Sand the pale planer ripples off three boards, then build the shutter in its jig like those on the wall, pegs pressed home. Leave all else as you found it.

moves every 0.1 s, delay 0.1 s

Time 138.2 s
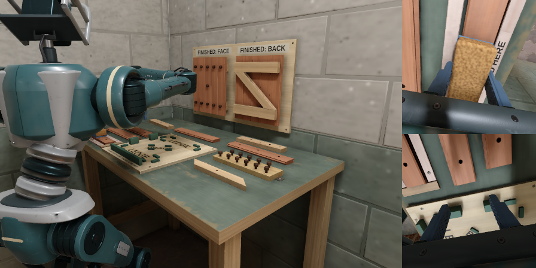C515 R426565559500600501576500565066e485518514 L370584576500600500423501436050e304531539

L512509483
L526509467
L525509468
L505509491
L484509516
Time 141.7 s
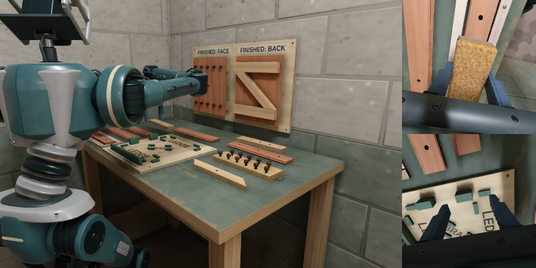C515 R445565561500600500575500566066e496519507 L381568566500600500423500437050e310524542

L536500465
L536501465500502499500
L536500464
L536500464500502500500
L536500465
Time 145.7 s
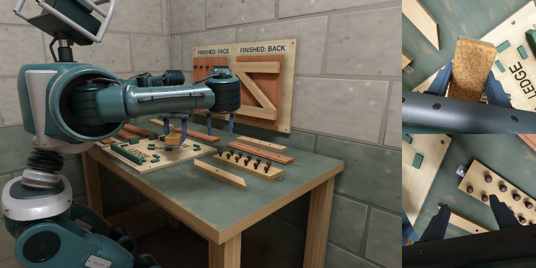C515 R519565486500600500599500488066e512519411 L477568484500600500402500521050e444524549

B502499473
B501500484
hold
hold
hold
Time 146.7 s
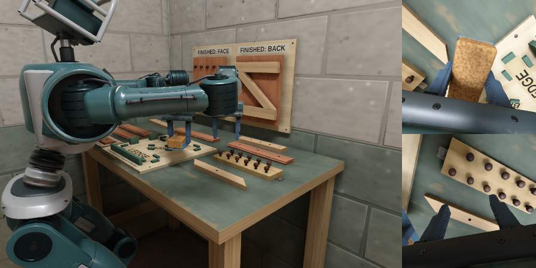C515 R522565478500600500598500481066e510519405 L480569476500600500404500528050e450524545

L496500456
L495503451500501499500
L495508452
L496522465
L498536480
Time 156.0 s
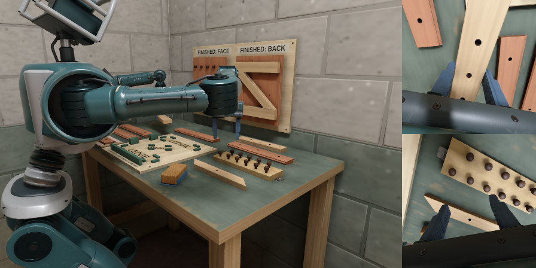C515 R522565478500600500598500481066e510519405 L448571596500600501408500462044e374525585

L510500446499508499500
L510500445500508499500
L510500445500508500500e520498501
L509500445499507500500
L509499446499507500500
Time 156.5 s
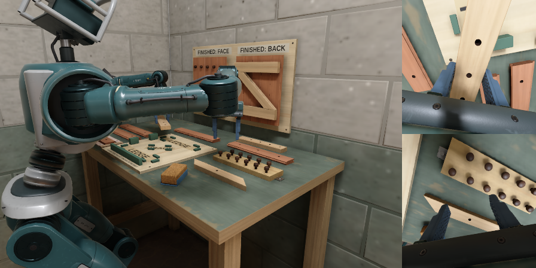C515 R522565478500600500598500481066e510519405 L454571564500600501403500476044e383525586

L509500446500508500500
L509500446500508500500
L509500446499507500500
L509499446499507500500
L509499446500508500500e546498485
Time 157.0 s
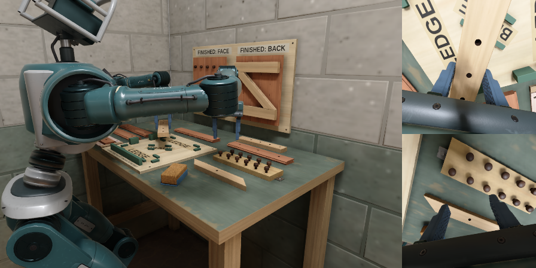C515 R522565478500600500598500481066e510519405 L458571538500600500401500489044e399527584

L509500446500508500500e546497482
L509500446499507500500
L509500446499507500500
L509499446500508500500
L509500446500508499500
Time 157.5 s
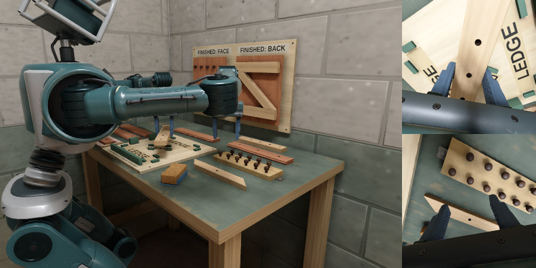C515 R522565478500600500598500481066e510519405 L463571505499600500400499504044e430526569

L509500446499507499500
L508500448499507500500
L508499451500507500500
L506499461500506499500
L504499474
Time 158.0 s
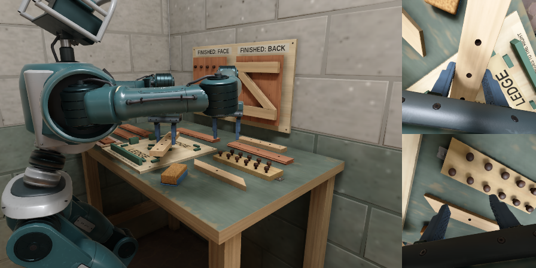C515 R522565478500600500598500481066e510519405 L468571478500600501402500518044e448525548

L502500487499501500500
hold
hold
hold
hold
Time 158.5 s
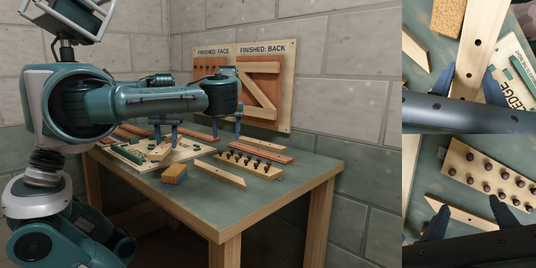C515 R522565478500600500598500481066e510519405 L469571473500600500402500519044e450525545

hold
B500500505
B499500515
B498500526
B497501535
B497501544
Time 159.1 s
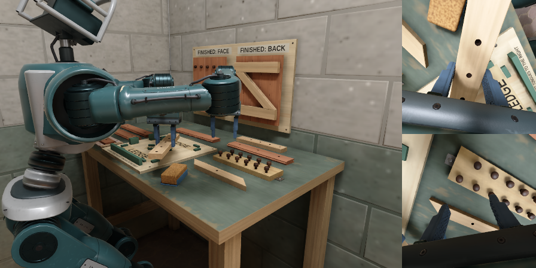C515 R519565486500600500599500488066e512519413 L466571478500600500401500512044e443525549

B496500553
B496500561
B495500567
B495501572
B495501576
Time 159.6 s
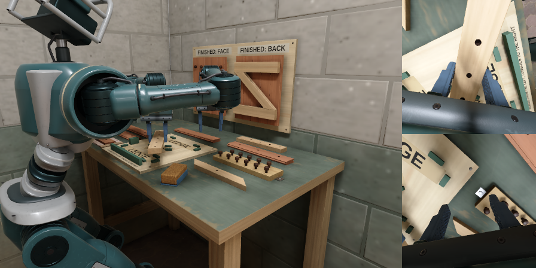C515 R505565513500600500599500511066e516519440 L456571492500600500401500489044e416525556

B495500578
B494500580
B494501580
B494501579
B495500575
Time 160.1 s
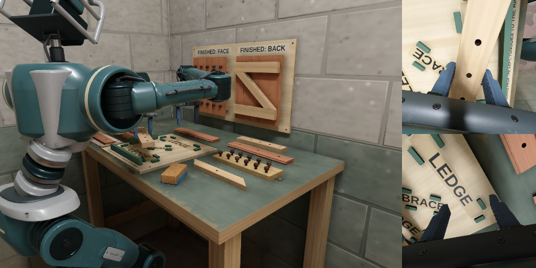C515 R479565541500600500592500540066e511519474 L438571507500600500408500460044e382525556

B495500570
B496500565
B496501559
B496501550
B497500542
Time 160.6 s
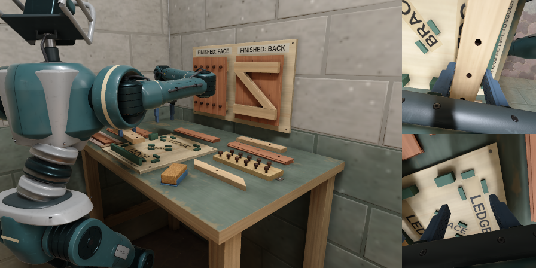C515 R454565557500600500580500561066e500519500 L422571514500600500420500440044e355525549

B498500533
B499500522
B499500512
hold
hold
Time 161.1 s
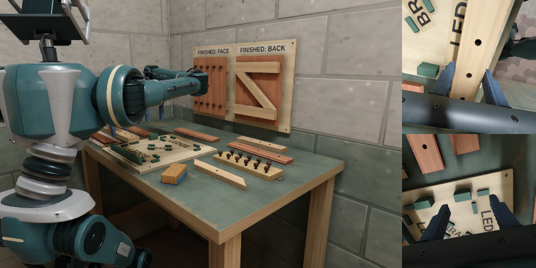C515 R445565561500600500575500566066e496519507 L417571516500600500425500434044e348525545

hold
hold
L509500495
L521500490
L534500483
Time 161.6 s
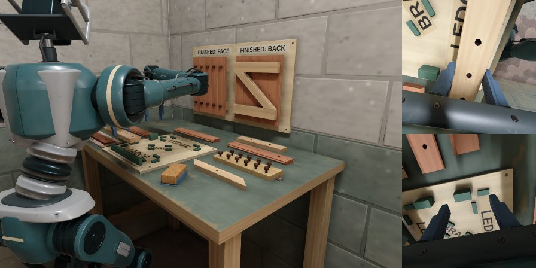C515 R445565561500600500575500566066e496519507 L421571514500600500425500434044e353525544

L540502479500501500500
L537513481
L529525486
L516529492
L505524497
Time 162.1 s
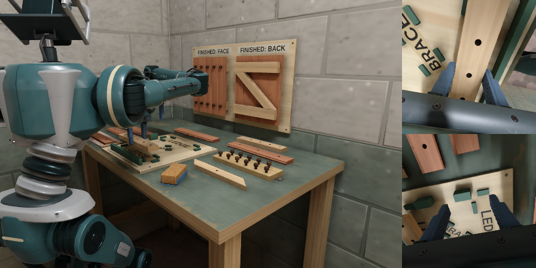C515 R445565561500600500575500566066e496519507 L437578506499600500424499435044e369527539

L500513500
L499504501
hold
hold
hold
L500500498502500498500
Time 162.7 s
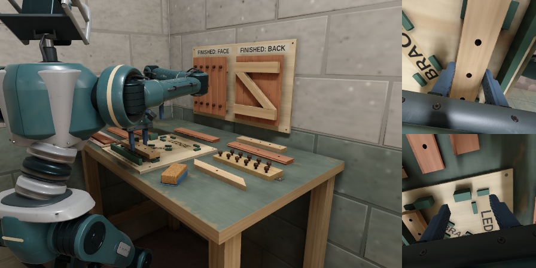C515 R445565561500600500575500566066e496519507 L438583506500600500424500435044e369530538

L499500496503500495500
L499500497503501494500
L499500499503501493500
L500501500503500493500
L500502500502500495500
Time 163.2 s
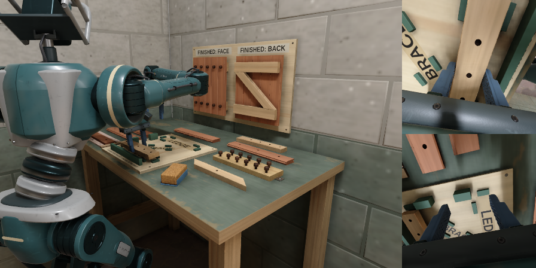C515 R445565561500600500575500566066e496519507 L437584504511599506425512436044e366530540

L499502500502500497500
L498501501
L498500502
L499501502501500501500
L499502502
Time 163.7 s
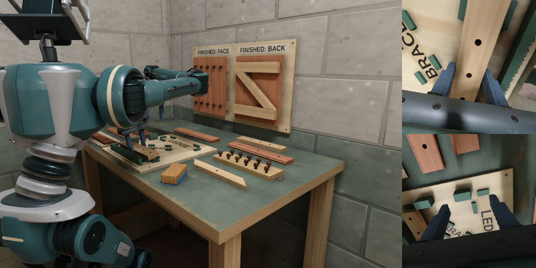C515 R445565561500600500575500566066e496519507 L437584505514599508425515436044e365530540

L500503501502500502500
L499503501502500502500
L498501499
L497500498500500501500
L498501498498499503500
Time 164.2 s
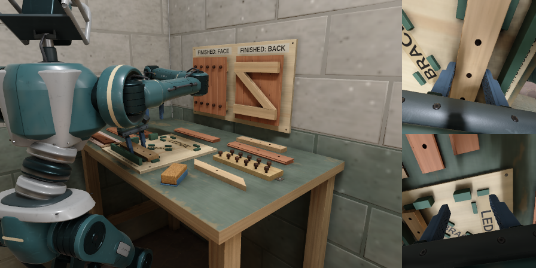C515 R445565561500600500575500566066e496519507 L437585504512599510425515436044e366530540

L498502498496499506500
L498503498495499507500
L498503499495499506500
L499504499495499506500
L499504499496499505500
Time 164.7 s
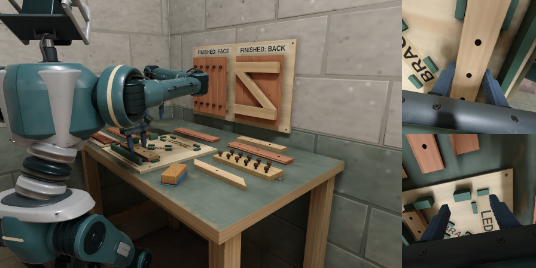C515 R445565561500600500575500566066e496519507 L437586504502600501424503435044e368531539

hold
L499503499
hold
hold
R510501498500500500493 L499502499500499501516
R521501495501500499500
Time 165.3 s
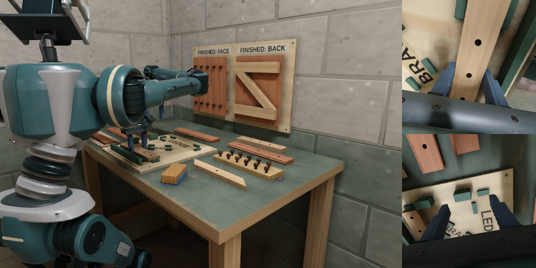C515 R447565561500600500575500566065e497519506 L436587504500600500424500435049e369532538

R533502492 L500500500
R542503490501500498500 L500497500
R549504489502500498500 L500491500
R550503488502500498500 L500485500
R551503488501500498500 L500476500
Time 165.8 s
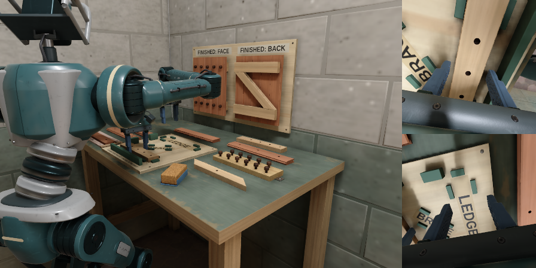C515 R469566555503600504575496566059e510520493 L436583504500600500424500435060e369530539

R551503488501500498500 L500468500
R551504488502500497500 L501465500
R551504487 L501468500
R551504487501500498500 L500475500e501481499
R551503488502500498500 L500482500e498480500
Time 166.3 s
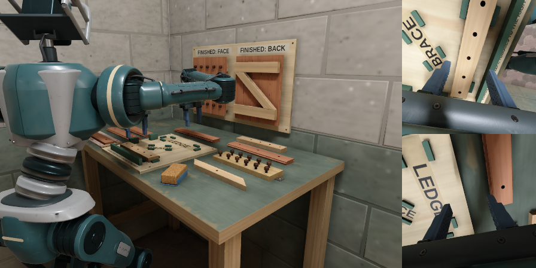C515 R494568550506600506575492566059e518522480 L437568504500600500424500435060e370523539

R551504488502500497500 L500491500e498486500
R550504488
R551504488501500498500
R551503488502500498500 L500500500
R550503488502500497500
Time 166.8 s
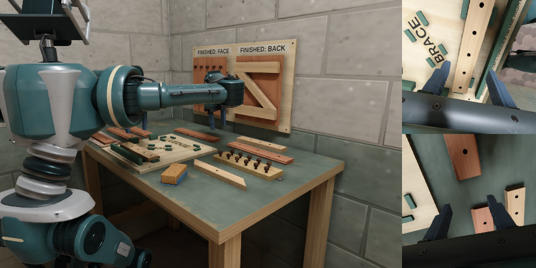C515 R524570543510599509574486566059e524523464 L437565504499600500424499435060e370517538

R551503488502500497500e502499485
R551504487e501498488
R550504487502500498500e502499492
R548504488502500497500
R544503489
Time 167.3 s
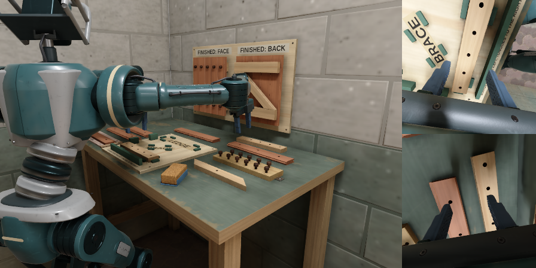C515 R552572537514598513573481565059e525523458 L436565504499600500424499435060e370517538

R535502492501500498500
R524501495
R512501497
R503500499
hold
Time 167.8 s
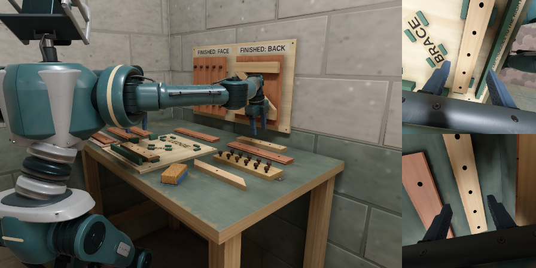C515 R563573534515598514573479565059e525523458 L436565504499600500424499435060e369517538

hold
hold
R501509501
R502519502
R503525503500501500500
R504525504
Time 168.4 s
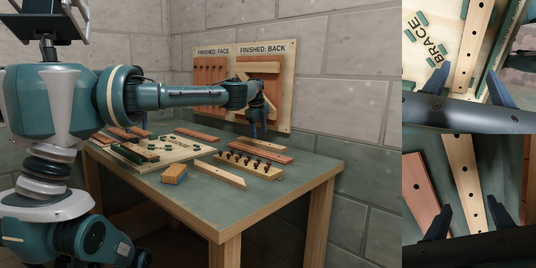C515 R564579535516598513573479565059e525525459 L436565504499600500424499435060e370517538

R503522504
R503518503
R502511501
hold
hold
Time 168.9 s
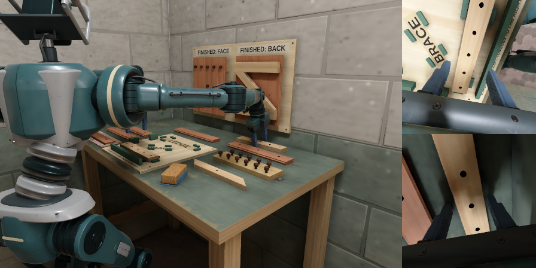C515 R565587536516598513574479565059e524527462 L436565504499600500424499435060e370517538

hold
R499500499499500501491
R498501498498500502500
R497502498497500504500
R496503497496500505500
R495503496495500505500
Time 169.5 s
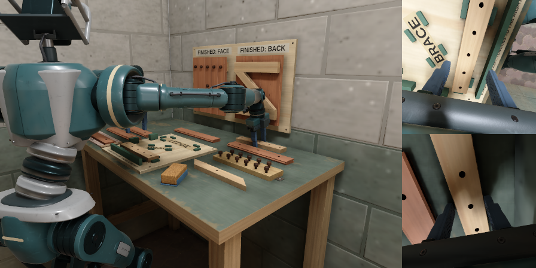C515 R564588535512599510574484565050e524528464 L436565504499600500424499435060e370517538

R495502496495500506500
R495502496495500506500
R496502496496500505500
R496502497497500504500
R497501497497500503500
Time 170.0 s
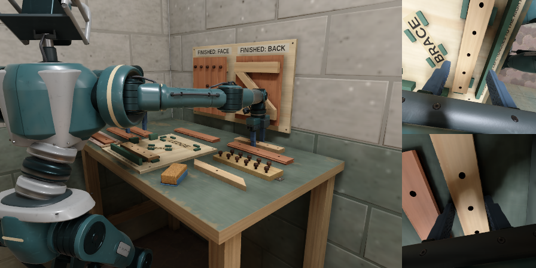C515 R562589534503600503575496566050e523528468 L436565504499600500424499435060e370517538

hold
hold
hold
R500500500500500500460
R500500500500500500460
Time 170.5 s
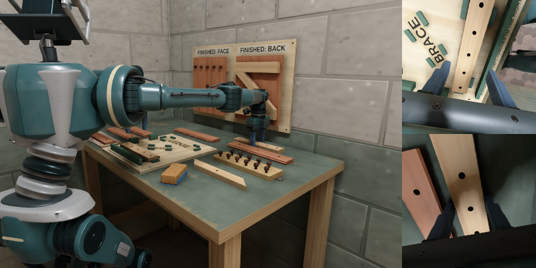C515 R561589533500600500575500566050e522528469 L436565504499600500424499435060e370517538

R500500500500500500460
R500500500500500500490
R500495500500500500490
R500486500500500500490
R498473501
R493461501
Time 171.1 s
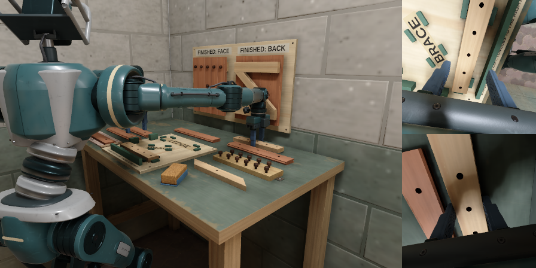C515 R561586533500600500575500566045e522527469 L437565504499600500424499435060e370517538

R481462502
R466473503
R455486504
R450495504e502497487
R448499504e501496491
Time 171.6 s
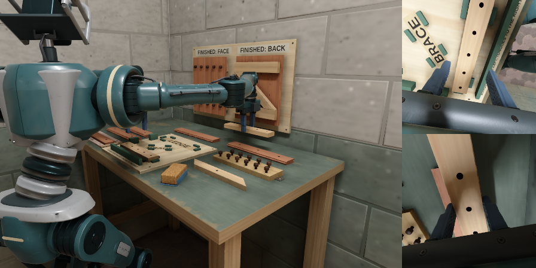C515 R548571534501600500575499566045e524523463 L436565504499600500424499435060e370517538

R447500504
R447501505500501501500
R448500505
R448500504
R447500504
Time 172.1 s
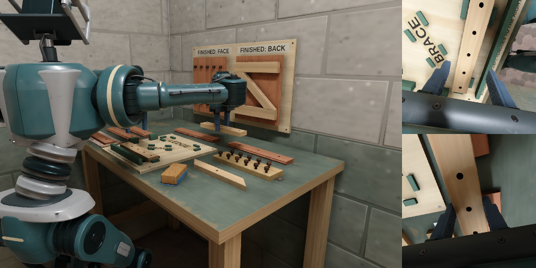C515 R517571536500600500576500565045e524522463 L437565504499600500424499435060e370517538

R447500504
R447500505
R448500505
R448500504e492496523
R454507503
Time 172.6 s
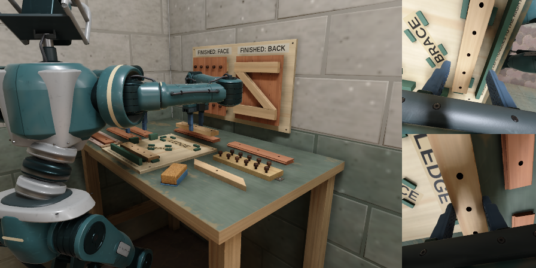C515 R488571538500600500576500565045e521522473 L437565504499600500424499435060e370517538

R464519503
R477527502
R490526501
R498517500
hold
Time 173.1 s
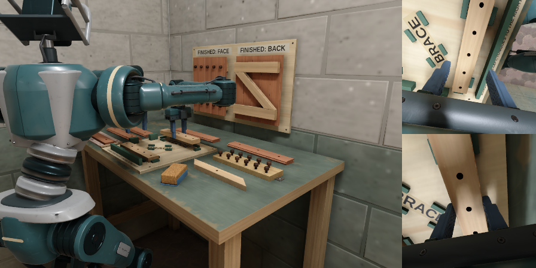C515 R475582538500600499576500565045e519526479 L437565504499600500424499435060e370517538

R501501500
hold
hold
R499500499500501502500
R497500498498501505500
R497500498497500507500
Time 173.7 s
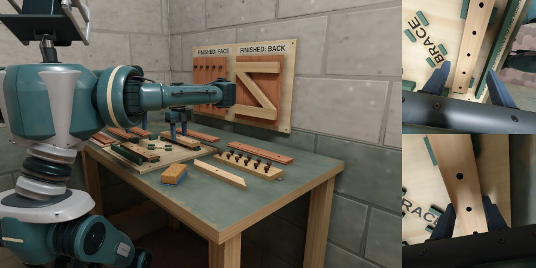C515 R475583538499600500576501565045e519526478 L436565504499600500424499435060e370517538

R499500500497500507500
R501501500497500507500
R501502500497500505500
R501502499498500503500
R501501498
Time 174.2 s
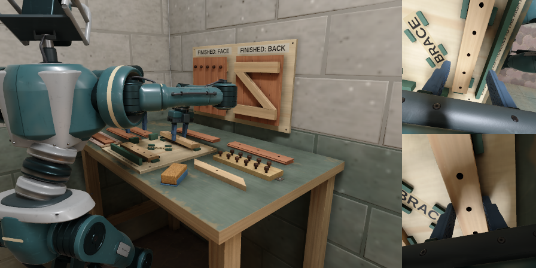C515 R474583538487599493575514564045e519527477 L437565504499600500424499435060e370517538

R502501498
R501501498499500499500
R501502499498500498500
R501503499498500498500
R501502500498500498500
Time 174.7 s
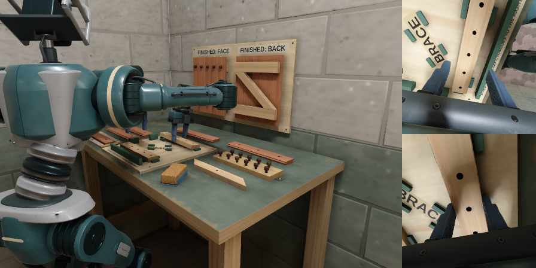C515 R475584537487599492575515564045e519527478 L436565505499600500424499435060e369517538

R502501502
R503500503500500498500
R501500502503499497500
R501501501505500495500
R501502501505499494500
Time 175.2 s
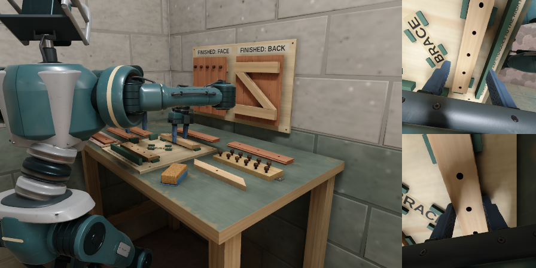C515 R475585538490599492575513564045e518528479 L436565504499600500424499435060e370517538

R501502501505499494500
R500503501505499495500
R500503501504499497500
hold
hold
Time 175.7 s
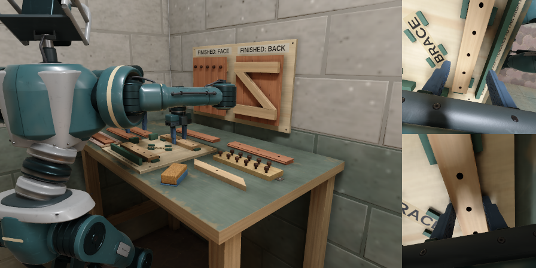C515 R475586538500600500576500565045e519527478 L436565504499600500424499435060e370517538

R500501500500499500516
hold
R500500500
R500497500
R500489500
